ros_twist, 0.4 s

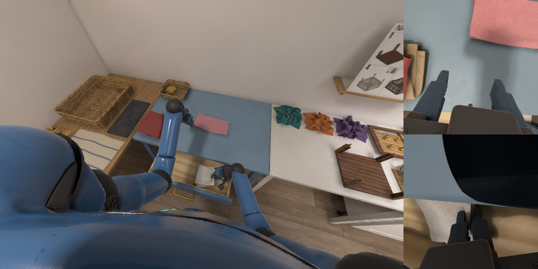R 399 22 696, 0 49 -87, 0 -87 -49, 10. L 588 248 941, 38 -2 -93, -14 -99 -3, 62. Base. Camera 99 19 1610, 54 15 -83, 27 -96 0

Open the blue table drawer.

right_twist: {linear: {x: 0.001, y: 0.000, z: 0.001}, angular: {x: 0.00, y: 0.00, z: 0.00}}
right_gripper: {position: 0.030}
left_twist: {linear: {x: 0.000, y: 0.000, z: 0.000}, angular: {x: 0.00, y: 0.00, z: 0.00}}
left_gripper: {position: 0.062}
cmd_vel: {linear: {x: 0.000, y: 0.000}, angular: {z: 0.000}}
